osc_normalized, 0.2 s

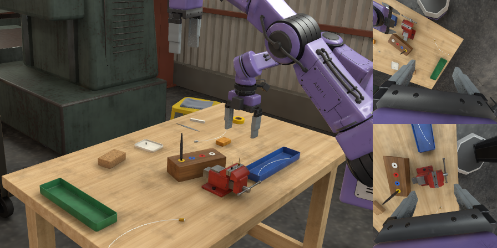R 476 -130 1052, 0 0 -100, -96 27 0, 92. L 568 121 1349, 0 0 -100, 0 100 0, 94. Base. Camera 78 1104 1559, 40 -84 -36, -89 -45 5

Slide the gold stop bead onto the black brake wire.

done
